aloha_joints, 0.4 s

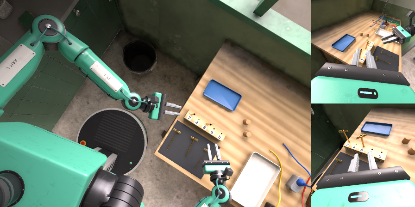R joints -54 29 49 115 -77 52 -65, 296 -553 119, 78 32 -54, 37 -93 -1, 26. L joints 77 -5 -112 101 -8 -32 -89, 389 -332 193, 20 -92 -35, -98 -21 0, 19. Torso joints 722. Camera 324 -252 1017, 7 2 -100, 37 -93 0
[1.346, -0.091, -1.960, 1.756, -0.132, -0.550, -1.545, 0.18, -0.935, 0.500, 0.863, 2.010, -1.338, 0.905, -1.137, 0.23, 0.722]

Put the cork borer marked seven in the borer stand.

[1.347, -0.092, -1.960, 1.757, -0.130, -0.551, -1.545, 0.18, -0.946, 0.495, 0.907, 2.037, -1.389, 0.957, -1.073, 0.23, 0.721]
